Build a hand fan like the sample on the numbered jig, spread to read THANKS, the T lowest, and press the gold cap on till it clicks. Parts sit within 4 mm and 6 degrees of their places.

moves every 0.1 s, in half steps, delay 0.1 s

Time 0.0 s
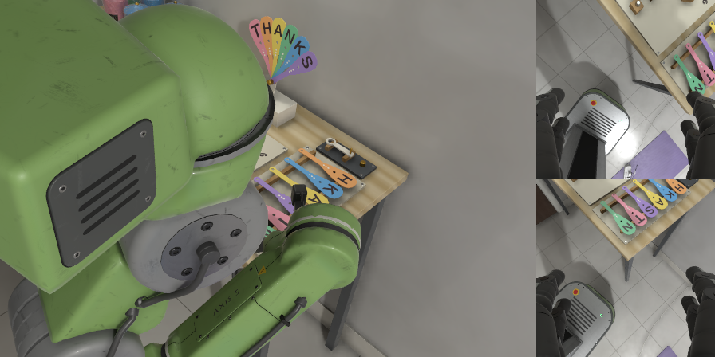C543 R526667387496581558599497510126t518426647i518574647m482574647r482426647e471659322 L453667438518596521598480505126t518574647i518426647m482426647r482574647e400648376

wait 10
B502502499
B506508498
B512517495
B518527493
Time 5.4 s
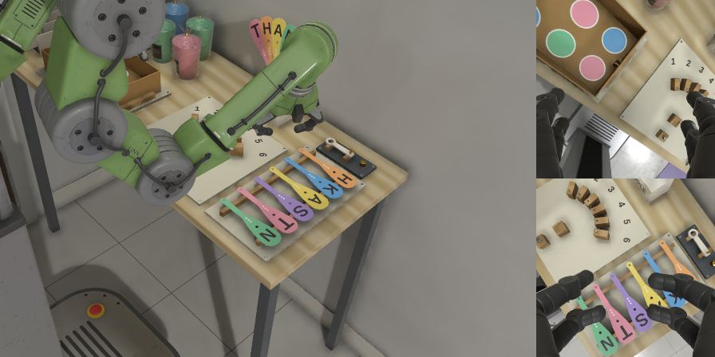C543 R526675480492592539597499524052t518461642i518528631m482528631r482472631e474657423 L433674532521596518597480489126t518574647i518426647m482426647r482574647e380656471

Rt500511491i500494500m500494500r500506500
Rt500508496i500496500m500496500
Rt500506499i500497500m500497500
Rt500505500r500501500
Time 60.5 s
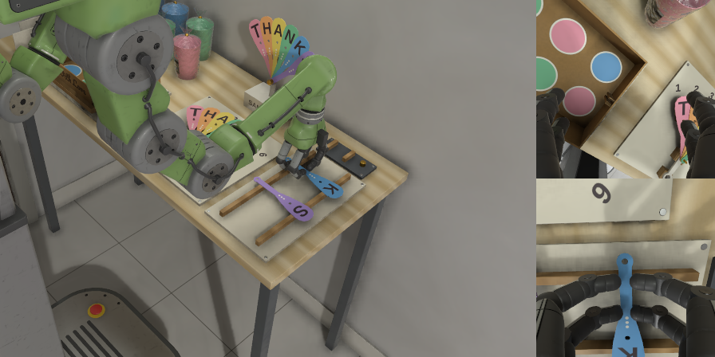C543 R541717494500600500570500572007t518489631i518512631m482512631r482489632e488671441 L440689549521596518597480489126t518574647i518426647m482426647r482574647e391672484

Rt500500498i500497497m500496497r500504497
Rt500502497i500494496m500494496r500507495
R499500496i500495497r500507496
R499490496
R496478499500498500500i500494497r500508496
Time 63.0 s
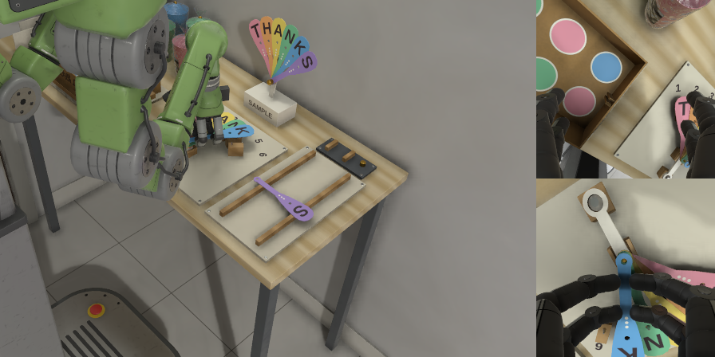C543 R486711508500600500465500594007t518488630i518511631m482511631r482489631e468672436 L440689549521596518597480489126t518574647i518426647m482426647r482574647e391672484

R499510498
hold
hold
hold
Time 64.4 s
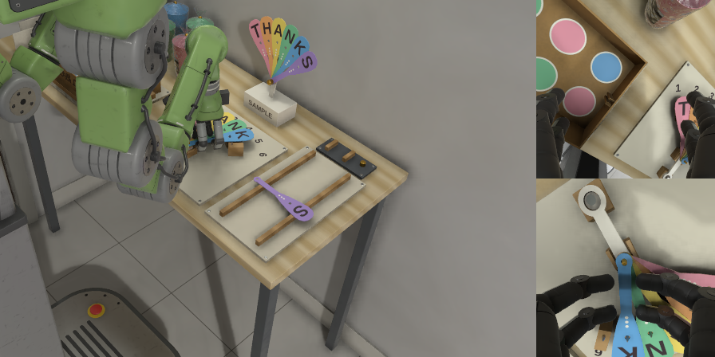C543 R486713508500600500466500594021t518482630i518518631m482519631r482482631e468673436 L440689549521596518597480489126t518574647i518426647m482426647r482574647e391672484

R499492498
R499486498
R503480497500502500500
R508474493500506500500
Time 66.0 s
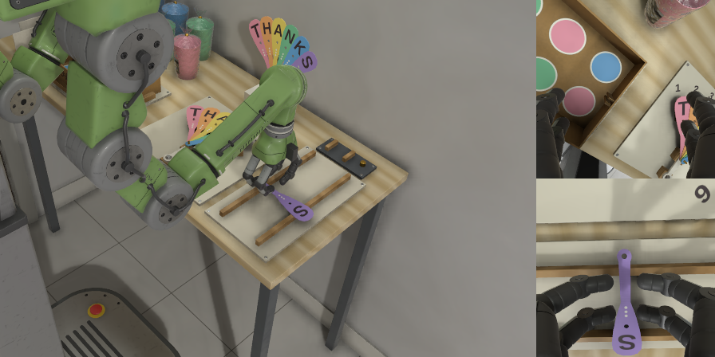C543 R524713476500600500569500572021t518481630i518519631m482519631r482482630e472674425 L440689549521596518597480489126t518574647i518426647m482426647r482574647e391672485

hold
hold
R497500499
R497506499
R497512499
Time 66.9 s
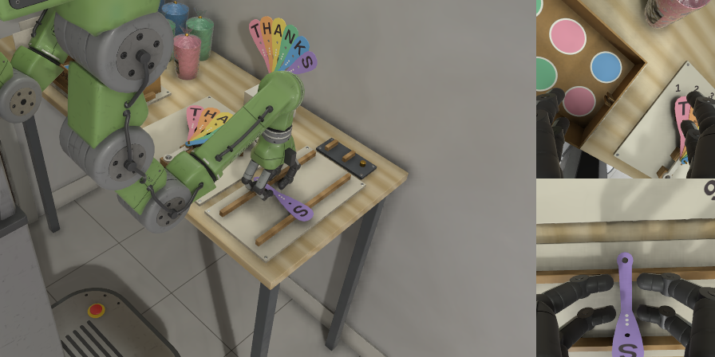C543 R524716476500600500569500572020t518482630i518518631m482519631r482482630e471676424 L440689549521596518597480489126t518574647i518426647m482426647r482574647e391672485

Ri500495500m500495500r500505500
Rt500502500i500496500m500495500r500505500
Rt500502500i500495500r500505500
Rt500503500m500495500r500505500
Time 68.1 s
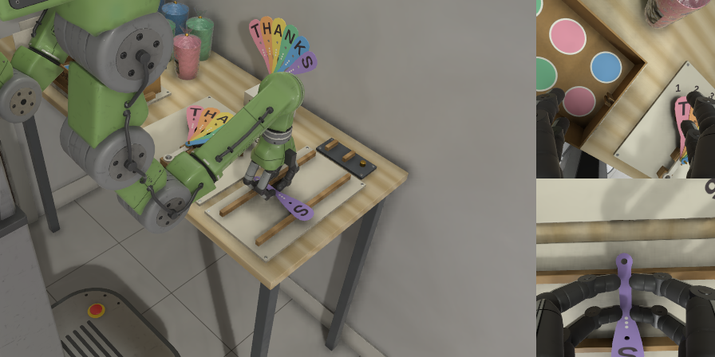C543 R524716476500600500569500572007t518488630i518511630m482511631r482489631e471676424 L440689549521596518597480489126t518574647i518426647m482426647r482574647e391672485

R458460532500474500500t500504497
R423466559500452500500
R395478582500434500500
R380490594498424501500
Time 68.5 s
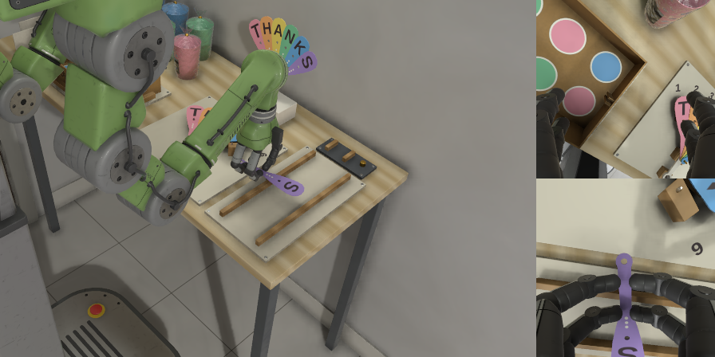C543 R513709485501600500550500587007t518488630i518511630m482511631r482489631e470673426 L440689549521596518597480490126t518574647i518426647m482426647r482574647e391672485

R380498594501424502500
R397504579501434502500
R421508558501450502500
R455510533501472502500
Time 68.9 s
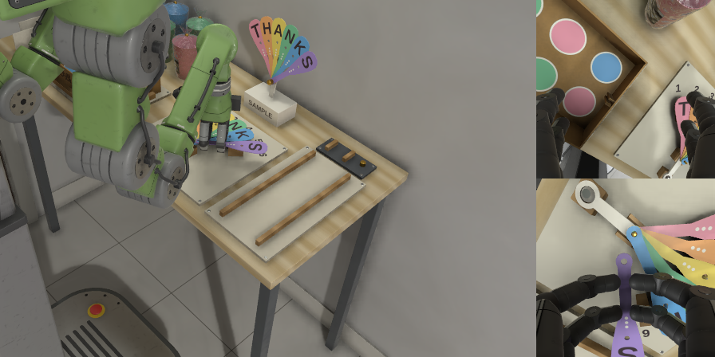C543 R490709503501600499502501600007t518488630i518511630m482511631r482489631e468672433 L440689549521596518597480490126t518574647i518426647m482426647r482574647e391672485

R483508512503488501500
hold
hold
hold
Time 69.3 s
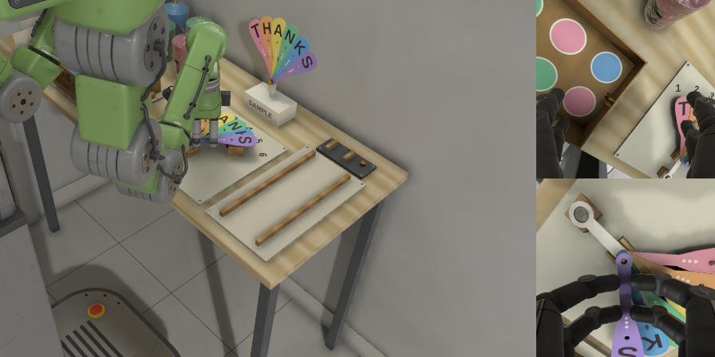C543 R487711506501600500493500600007t518488630i518511630m482511631r482489631e467672435 L440689549521596518597480489126t518574647i518426647m482426647r482574647e391672485

hold
R499500496
R501502496503502501500
R501506496
R499508498
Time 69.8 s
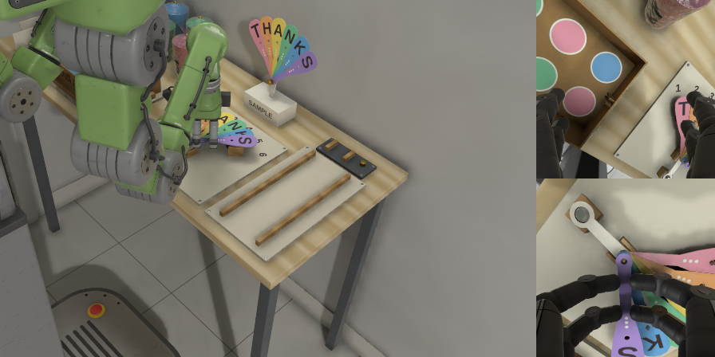C543 R487711505500600500494500600007t518488630i518511630m482511631r482489631e467673434 L440689549521596518597480490126t518574647i518426647m482426647r482574647e391672485

R499508498
R499506498
R499504498
hold
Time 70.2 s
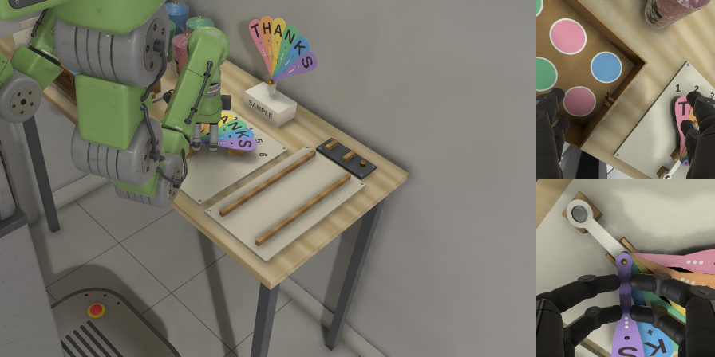C543 R487713505500600501494499600007t518488630i518511630m482511631r482489631e467673434 L440689549521596518597480490126t518574647i518426647m482426647r482574647e391672485

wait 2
Rt500502499i500496498m500496498r500505498
R499500498t500501500i500499500m500499500r500501500
Rt500499500i500501500m500501500r500499500
Rt500498500i500502500m500502500r500498500
Rt500497500i500503500m500503500r500497500
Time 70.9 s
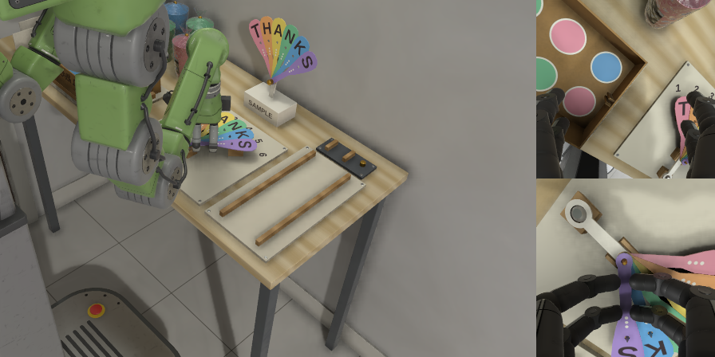C543 R487713505500600501494499600007t518488630i518511631m482512631r482489631e467674434 L440689549521596518597480489126t518574647i518426647m482426647r482574647e391672485

Rt500494500i500506500m500506500r500493500
hold
Ri500504500m500504500
hold
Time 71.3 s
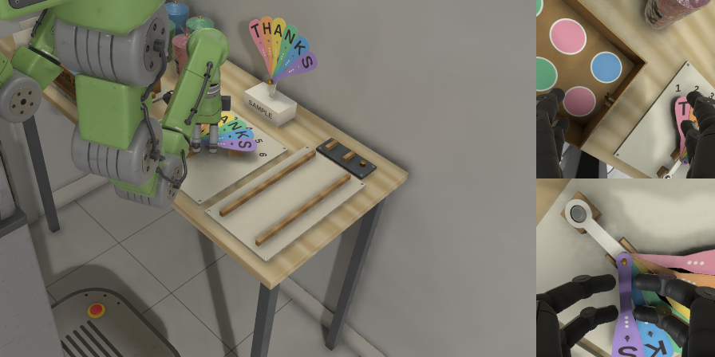C543 R487713505500600501494499600018t518483630i518516631m482517631r482483631e467674434 L440689549521596518597480489126t518574647i518426647m482426647r482574647e391672485

Ri500502500
R499498498i500501500m500501500
R499494498
R499488498
R502480499
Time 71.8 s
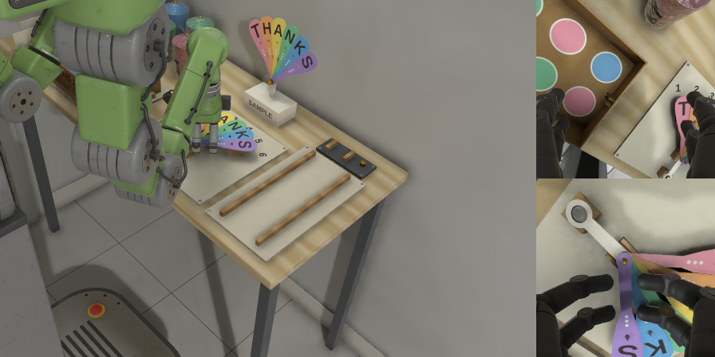C543 R487712505500600501494499600021t518481630i518519631m482519631r482481631e467673434 L440689549521596518597480490126t518574647i518426647m482426647r482574647e391672485

R504474499
R518476498499506498500
R547484496499512496500e511480507 Le500502500
R585492495500522494500e521480512 Le500504500
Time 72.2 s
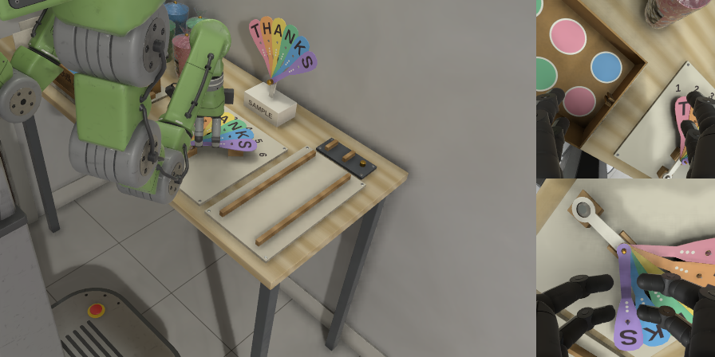C543 R489708505501600501497499600021t518481630i518519631m482519631r482481631e468672435 L440689549521596518597480489126t518574647i518426647m482426647r482574647e391672485

R621498493499530492500e533486522
R646500493499536490500e546492534
R659498492499540490500e556488539
R662498491498542488500
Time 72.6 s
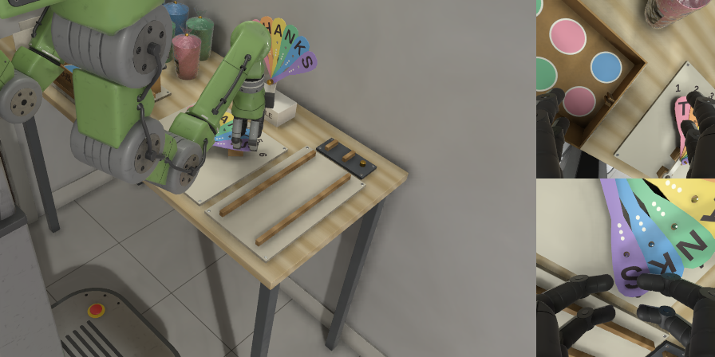C543 R515708504506600499519500598021t518481630i518519631m482519631r482481631e474668439 L440689549521596518597480490126t518574647i518426647m482426647r482574647e391672485

R662496491498540488500
R663496493496540489500
R663498493496542489500
R661498494495540487500
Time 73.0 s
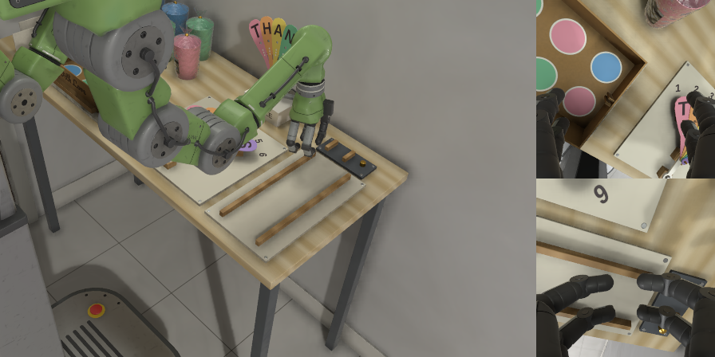C543 R549708502511599493546501589021t518481630i518519631m482519631r482481631e490663449 L440689549521596518597480489126t518574647i518426647m482426647r482574647e391672485

R650500493496538489500
R628506495497532491500
R590520496497522492500
R552528496498512494500
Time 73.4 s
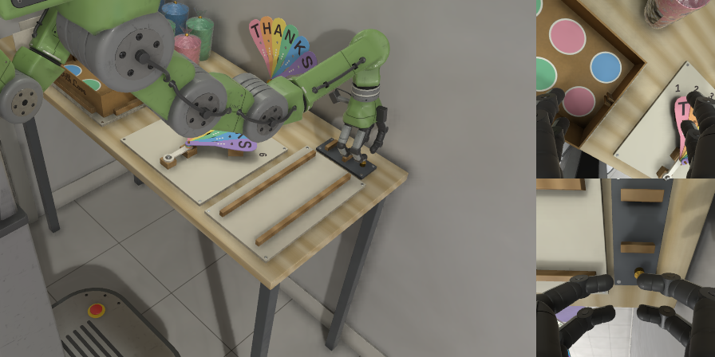C543 R578709501513598486567501574021t518481630i518519631m482519631r482481631e510650458 L440689549521596518597480489126t518574647i518426647m482426647r482574647e391672485

R521528499501506496500
R504520501
hold
hold
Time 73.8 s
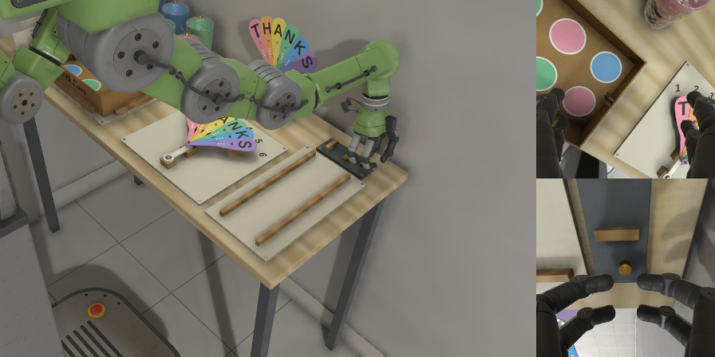C543 R583714500515598485570500571021t518481630i518519631m482519631r482481631e515644460 L440689549521596518597480489126t518574647i518426647m482426647r482574647e391672485

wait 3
R497498499
hold
hold
R496504499
R496512499
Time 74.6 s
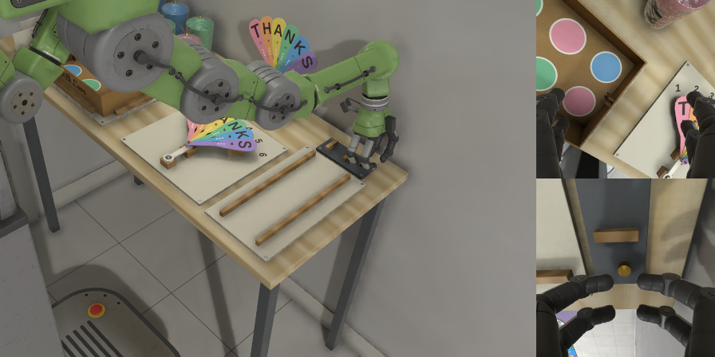C543 R583715501515598485570500571021t518481630i518519631m482519631r482481631e515645460 L440689549521596518597480489126t518574647i518426647m482426647r482574647e391672485

R496518499
R497518499t500503501i500497500m500497500r500503500
R497514499t500505501i500495500m500495500r500506500
Rt500505500i500495500m500495500
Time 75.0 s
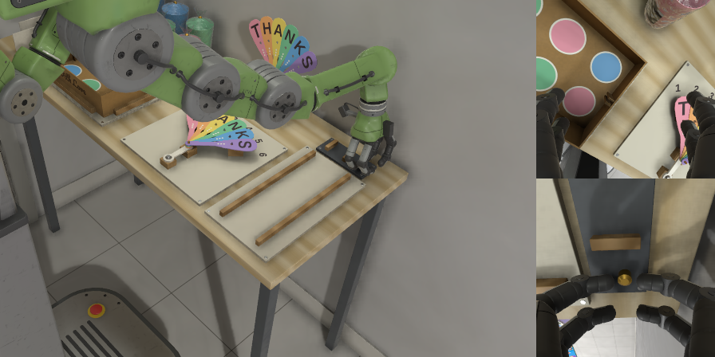C543 R583719501515598485570500571019t518483631i518518631m482518631r482482631e515645461 L440689549521596518597480489126t518574647i518426647m482426647r482574647e391672485

R499500498t500504500i500495500m500495500r500506500
Rt500503500i500495500m500495500r500506500
Rt500498500i500500499m500495500r500506500
Ri500500499m500495499r500506499
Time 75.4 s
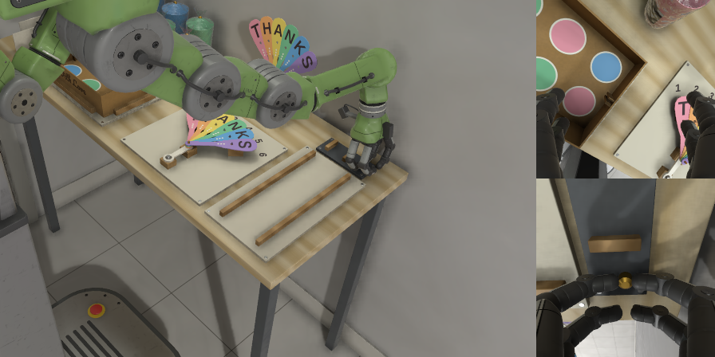C543 R583719501515598485570500571011t518487631i518514631m482512631r482490631e515644461 L440689549521596518597480489126t518574647i518426647m482426647r482574647e391672485

Rm500495499r500506499
Rm500495500
R497498499t500502499i500498499m500498499r500502499
Rt500505498i500494498m500495497r500505497
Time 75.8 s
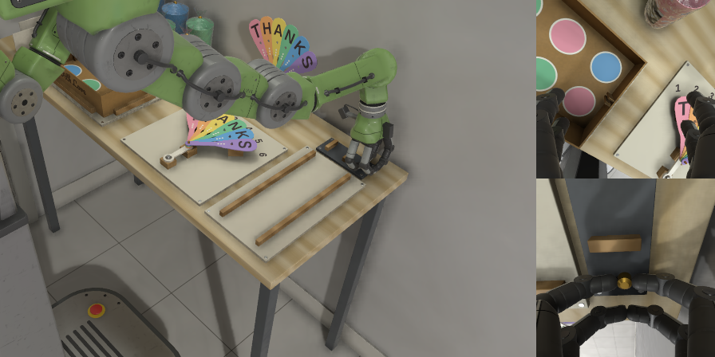C543 R583719501515598485570500571013t518485630i518514630m482507631r482494631e515644461 L440689549521596518597480489126t518574647i518426647m482426647r482574647e391672485

Rt500507497i500491496m500492495r500508495
Rr500508495
Ri500491496r500508495
hold
R497494499t500506497
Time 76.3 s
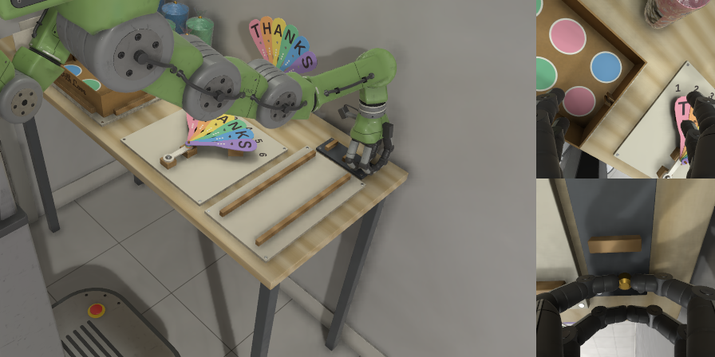C543 R583719501515598485570500571009t518487630i518512630m482507630r482495630e515644461 L440689549521596518597480489126t518574647i518426647m482426647r482574647e391672485

R497486499
R493474498
R484462497
R459456498500496500500
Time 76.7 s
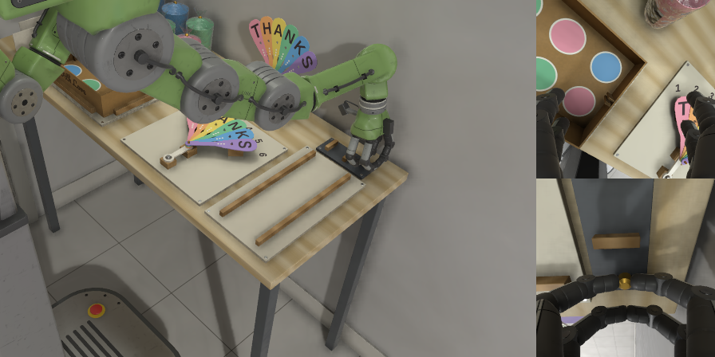C543 R582716501515598486570500571009t518487630i518512630m482507630r482495630e514645460 L440689549521596518597480489126t518574647i518426647m482426647r482574647e391672485

R423454500500494500500
R383464499498492501500
R351480500498490501500
R334492500498488501500
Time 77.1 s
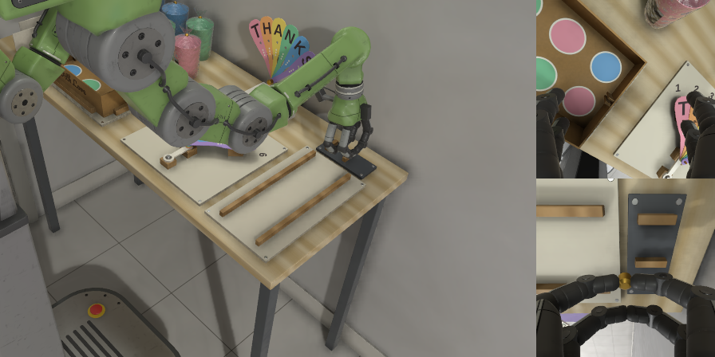C543 R564708501516598487566499575009t518487630i518512630m482507630r482495630e503656456 L440689549521596518597480490126t518574647i518426647m482426647r482574647e391672485

R328498500499486503500
R328500500499486503500
R328502500499488503500
R328502500499488503500
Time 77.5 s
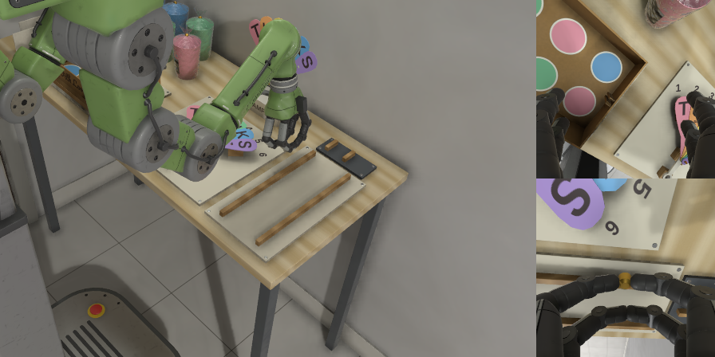C543 R529707502518598489559498581009t518487630i518512630m482507630r482495630e482667446 L440689549521596518597480490126t518574647i518426647m482426647r482574647e391672485

R329502502497488503500
R337502501497488503500
R353502499499488503500
R385504499499492503500
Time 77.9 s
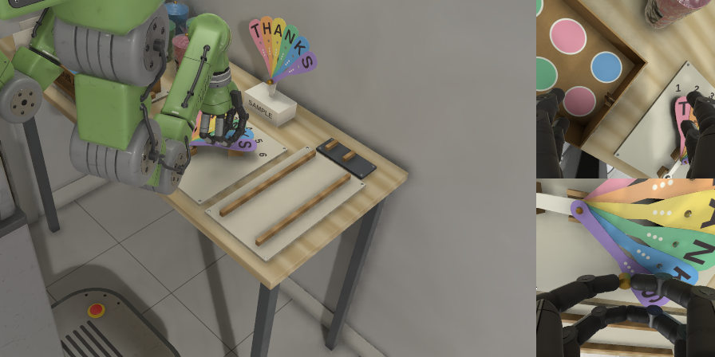C543 R495707502519598490551499586009t518487630i518512630m482507630r482495630e468669438 L440689549521596518597480490126t518574647i518426647m482426647r482574647e392672485

R425508499499494503500
R461508499
R485506499
hold
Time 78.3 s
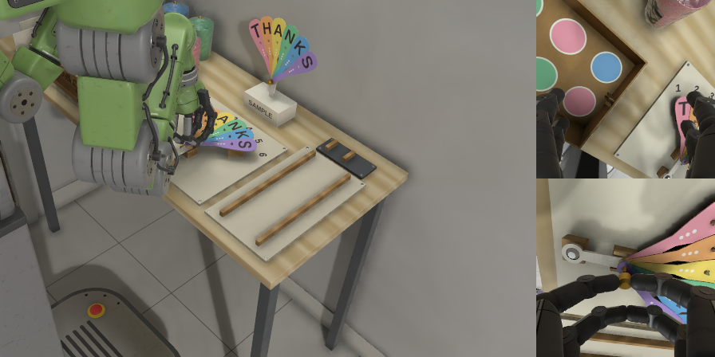C543 R482708502518598490548500588009t518487630i518512630m482507630r482495630e464669435 L440689549521596518597480489126t518574647i518426647m482426647r482574647e392672485

R499502498
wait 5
R501500497
hold
hold
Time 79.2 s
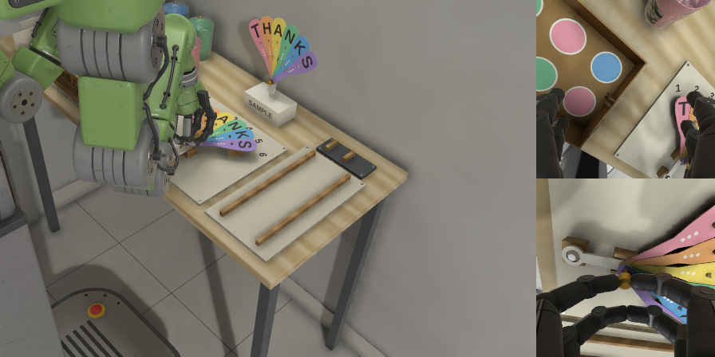C543 R482709502518598490548500588009t518487630i518512630m482507630r482495630e464670435 L440689549521596518597480490126t518574647i518426647m482426647r482574647e392672485

hold
R499500498501500497500
R497502499501500496500
R497504499
R497508499499500498500e499500496
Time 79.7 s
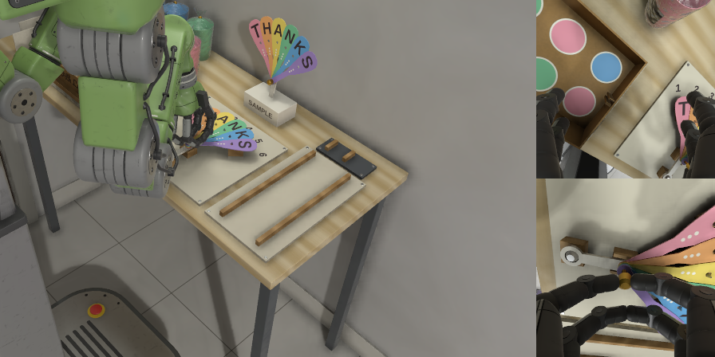C543 R482709502520598490548499588009t518487630i518512630m482507630r482495630e464670435 L440689549521596518597480490126t518574647i518426647m482426647r482574647e392672485

R499508498e499498498
R499506498e499498496
R499504498e499500496
Rt500505498i500491495e499500498
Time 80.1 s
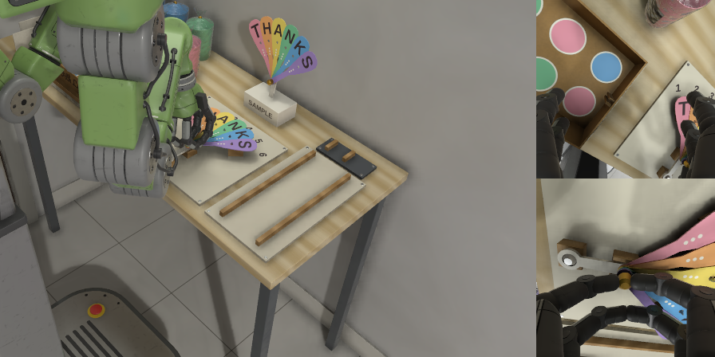C543 R482711502520597490548499588009t518487630i518512630m482507630r482495630e464670435 L440689549521596518597480490126t518574647i518426647m482426647r482574647e391672485

hold
hold
R499500498t500503499i500495498m500496498r500504498
Rt500500499i500499500m500499500r500501500
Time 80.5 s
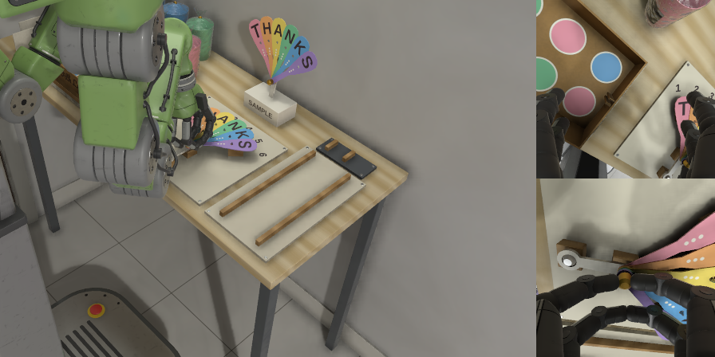C543 R482711503520597490548499588009t518487631i518512630m482507630r482495630e464670435 L440689549521596518597480490126t518574647i518426647m482426647r482574647e391672485

R499500498t500499500i500501500m500501500r500499500
Rt500498500i500502500m500502500r500498500
Rt500498499i500502499m500502499r500498499
Rt500497499i500503499m500503499r500497499
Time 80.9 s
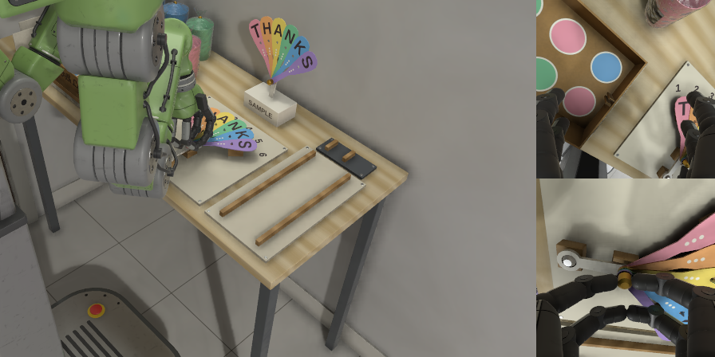C543 R481711502520597490548499588013t518485631i518514631m482508631r482493631e464670435 L440689549521596518597480490126t518574647i518426647m482426647r482574647e391672485

Rt500494500i500506500m500509500r500489500
Rt500497500i500504500
Rm500507501
Rt500501500r500496500
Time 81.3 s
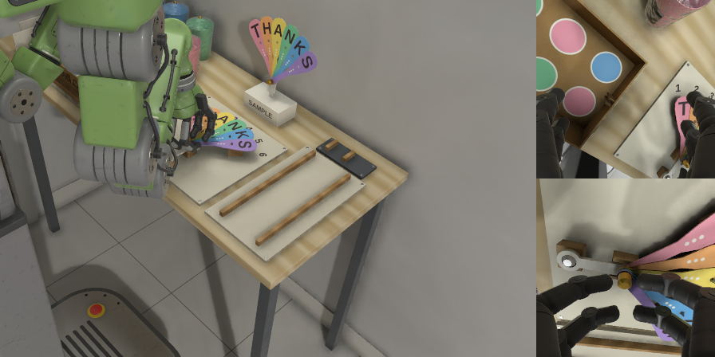C543 R481711502520597490548499588022t518481630i518519630m482516630r482484630e464670435 L440689549521596518597480490126t518574647i518426647m482426647r482574647e391672485

hold
Rr500499500e499492496 Le500502500
R499494498503500501500
R501490497504500505500
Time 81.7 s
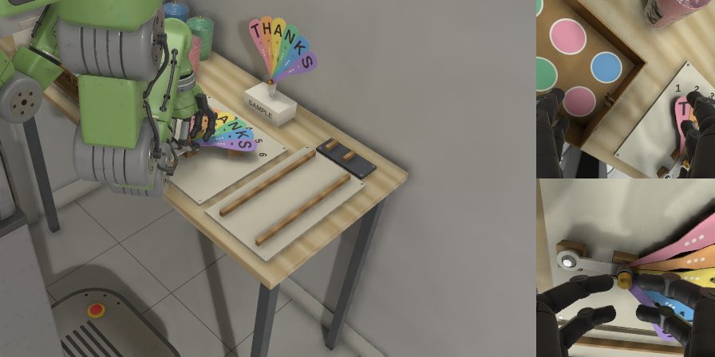C543 R481711502520597490548499588021t518481630i518519630m482518631r482482630e464669435 L440689549521596518597480489126t518574647i518426647m482426647r482574647e391672485

R501486497507500513500t500505500i500496500m500495500r500505500
R501486497510500522500
R503490497513500525500i500496500m500495500r500505500
R503494497512500521500t500503500i500495500m500495500r500505500
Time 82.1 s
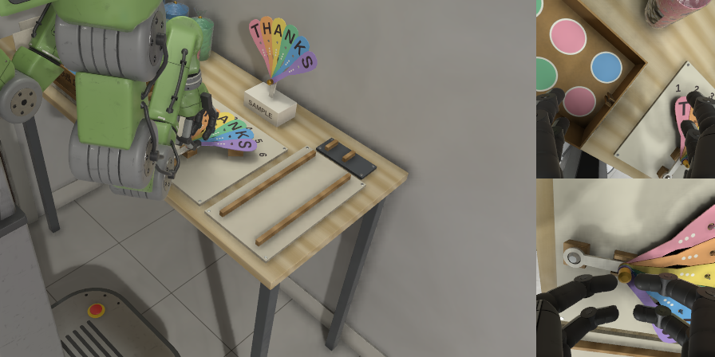C543 R481709503509599495548500588014t518486630i518516630m482514631r482485630e465669433 L440689549521596518597480489126t518574647i518426647m482426647r482574647e392672485

R501498497507500514500m500495500r500505500
R499500498503500508500t500503500i500496500m500495500r500505500
Rt500503500i500495500m500495500r500505500
R499502498t500504500m500495500r500505500
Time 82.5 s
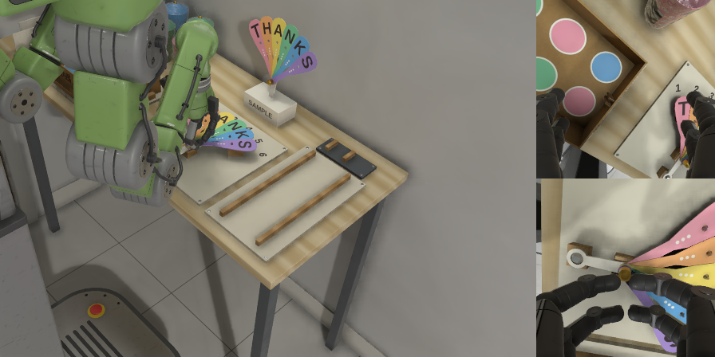C543 R481708502500600500548500588007t518489630i518511630m482509631r482491631e466670431 L440689549521596518597480490126t518574647i518426647m482426647r482574647e391672485

R499506498t500504500i500495500m500496500r500504500
R501510497t500504500i500495500r500503500
R501514497499500498500t500504500
R501518497t500502498i500495497m500493496r500507496
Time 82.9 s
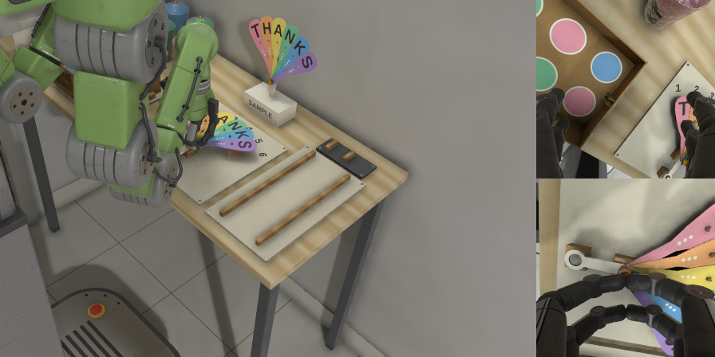C543 R482710503500600500548500587000t518493630i518506630m482507632r482493632e466671431 L440689549521596518597480489126t518574647i518426647m482426647r482574647e391672485

R501524496t500508495i500487491m500484489r500516489
R500530494497500497500t500513492i500480486m500477482r500523482
R502534493t500514492i500479486m500476480r500523481
R502538493t500513493i500479487m500477481r500523482
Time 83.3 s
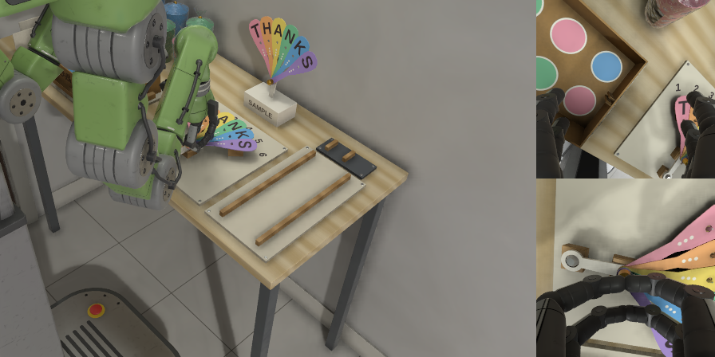C543 R482711503501600501548499588000t518494627i518506627m482505631r482495630e466672431 L440689548522596518597480489126t518574647i518426647m482426647r482574647e392672485

R502542493m500477482
R502544493t500513495i500479489
hold
hold
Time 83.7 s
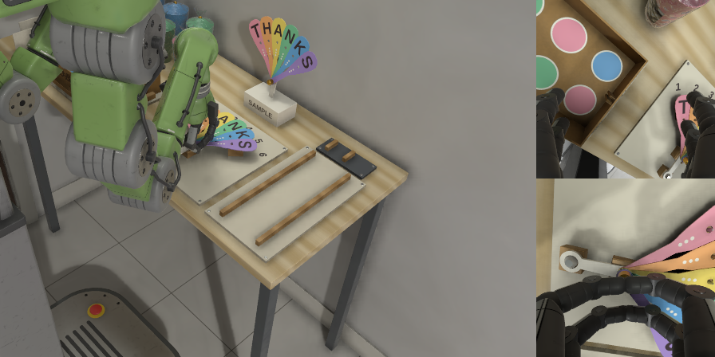C543 R482712503500600502548498588000t518494624i518505624m482505630r482495630e466672430 L440688548522596518597480489126t518574647i518426647m482426647r482574647e391672485

R501536491
R502530493t500510499i500484495m500480486r500519486
R502520493t500508500i500486497m500483488r500516489
R500510494495500498500t500507501i500489498m500485490r500514491
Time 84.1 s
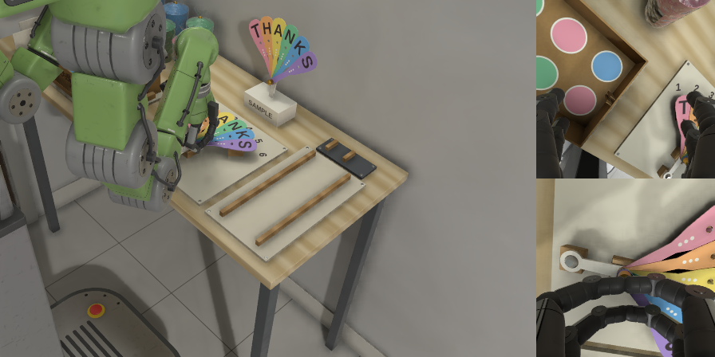C543 R482711503500600502548498588000t518494625i518505625m482505630r482495630e466672430 L440689548522596518597480489126t518574647i518426647m482426647r482574647e391672485

R501500496t500506501i500490499m500487492r500513492
R499490496497502499500t500505500i500491498m500488492r500512493
R499488496t500501500i500496499m500493495r500506495
R499486498500500500500t500494501i500505500m500504498r500496498
